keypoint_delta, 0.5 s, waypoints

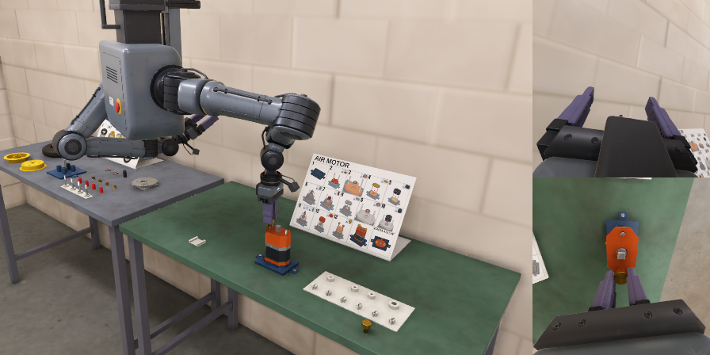R 25 629 1313, 0 100 0, -43 0 -90, 23. L -224 394 1771, 73 -51 45, 52 0 -85, 94. Base. Camera 1640, 1 35 94, 100 -2 0

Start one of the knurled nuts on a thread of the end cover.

R501501499502499462500499539 L500499500 B500500500
